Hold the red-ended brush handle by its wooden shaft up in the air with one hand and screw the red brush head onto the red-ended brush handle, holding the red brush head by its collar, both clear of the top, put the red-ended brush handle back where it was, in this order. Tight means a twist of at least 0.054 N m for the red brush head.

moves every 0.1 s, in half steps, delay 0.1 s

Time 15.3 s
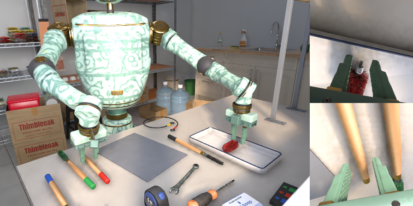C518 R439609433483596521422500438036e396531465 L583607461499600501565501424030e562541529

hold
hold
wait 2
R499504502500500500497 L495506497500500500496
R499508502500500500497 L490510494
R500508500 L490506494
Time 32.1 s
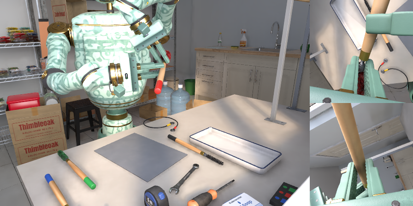C518 R508526430598494516502598521016e403542472 L509525445551585513414548519010e515463500

L500498504500500500540
L500498504498498499540
L501498505501498498511
hold
hold
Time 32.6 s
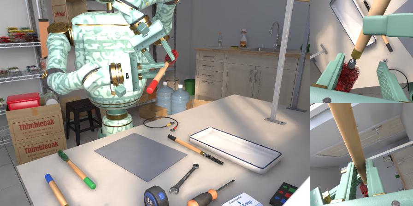C518 R508526431598494517503598521016e403542472 L509525445551585513415548519053e516463500

L514496499499518521500
L524492496499536548500
L517492499499520574500
L504494498504494594500
L496496495508478603500
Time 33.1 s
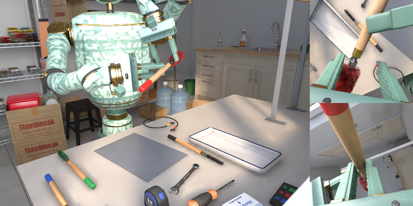C518 R508526431598494516502598521016e403542472 L511524444522597505408519533054e533464504

L498496496508472603500
L501496498508466603500
L505494499510464599500
L507496500510468581500
L504498500510476557500
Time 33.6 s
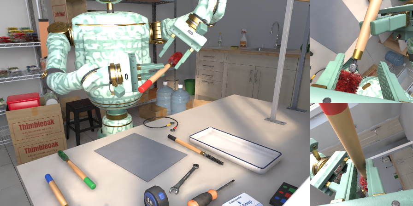C518 R508527430598495517502598520016e403542472 L511523442433574505427432509054e559487511

L501496503506486532500
L499498502
hold
hold
hold
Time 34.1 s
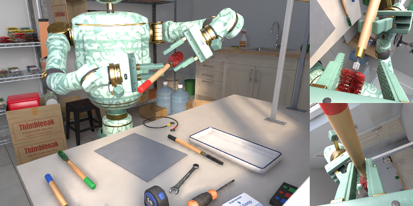C518 R507527430599494516502598521016e403542472 L512522442415553499447415498054e564496515

hold
L500506496506500520500
L502512489514496543500
L500512493521488569500
L498506499529482588500
L498504503534480595500e503604525
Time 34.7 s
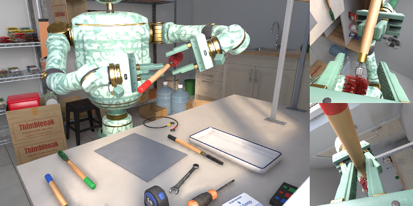C518 R507527430599495516502598521016e403542472 L512524441403526499475404488054e563506514

L496502502534478598500
L496502502534476598500
L498502503534478595500
L500500504528482578500
L499500502520486556500
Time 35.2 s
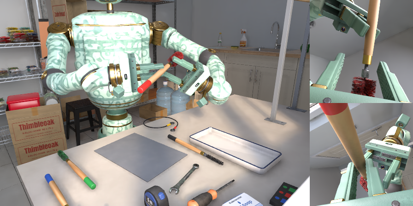C518 R507527430599495516502598521016e402543472 L511525441420445476560429463054e562534523

L499500502511492532500
hold
hold
hold
L505498499508502519500
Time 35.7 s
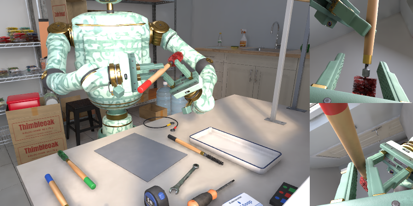C518 R507527430599494516502598521016e403543472 L511525441439429466578451461054e560542528

L513496498516504543500e484524507
L507494500527496568500e475546522
L501496503534484586500
L497500505539478594500e446580540
L498500503542478593500
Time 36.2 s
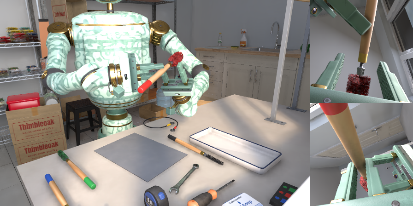C518 R507527430599494516502598521016e403542472 L513524441477416450591499460054e554552532

L498500503542478593500
L497498505540478592470e387566509
L495500504534482575500
L496500502526488553500
L499500502513494529500
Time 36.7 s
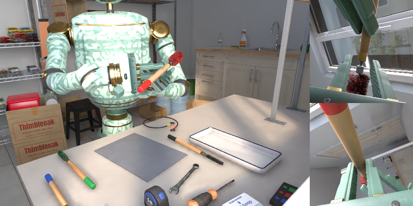C518 R507526430599494516502598521016e403542472 L512524442548451427563577490024e530570537

L499498502503498511500
hold
hold
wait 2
L503496502
L504494505500500500485
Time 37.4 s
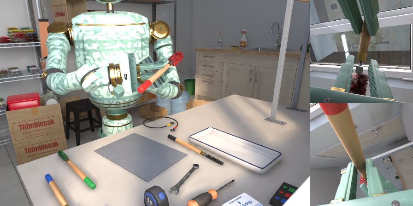C518 R507527430599494516502598521016e403542472 L512524442555462426552585496024e524571536

L504494505
hold
L502498501500500500497
hold
hold
L499498502
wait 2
L502498501496502488500
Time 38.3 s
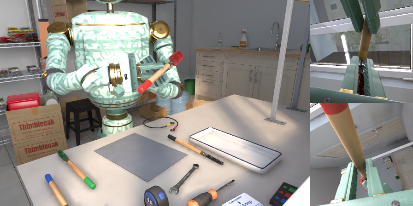C518 R507527430599494516502598521016e403542472 L513524442555463426552585496010e524571536

L502498501489506475500
L503498499482508461500
L503496499476510451500
L502496501476512446500
L502496501476512446500
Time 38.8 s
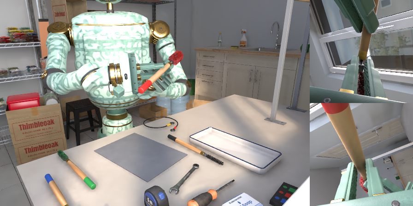C518 R507526430599494515502598521016e403542472 L513524442538441429573567483010e536568538

L502496501475512445500
L500498500475514445500
L501498498476512446500e550450479
L500496500476512446500
L500496500476512446500
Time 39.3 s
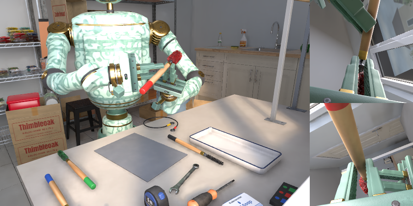C518 R507527430599494515503598521016e403542472 L513524442493418443592517464010e552556535

L500496500476512446500
L500496500476512446500
L500496500476510446500
L500496500476510446500
L498496499476512446500
